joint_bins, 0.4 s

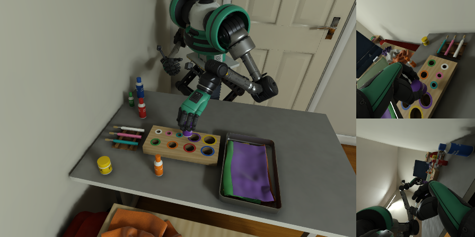R joints -15 38 -36 130 139 -35 -6, 215 53 166, -39 78 48, 85 51 -14, 18, tips 15 30 125, 21 63 125, 4 63 125, -13 63 121, -28 66 110. L joints -15 41 44 128 47 -87 21, 379 465 116, 3 -8 -100, -92 -38 0, 29, tips 15 -24 124, 21 -66 126, 4 -69 126, -13 -61 122, -28 -63 109. Torso joints 246. Base. Camera 685 1016 630, -35 -71 -61, -90 43 1

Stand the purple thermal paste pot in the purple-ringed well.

128 128 128 128 128 128 128 48 128 128 128 128 128 128 128 128 128 128 128 128 128 128 128 112 110 145 131 141 136 94 37 128 129 129 128 127 128 128 128 128 128 128 128 128 128 128 128 128 128 128
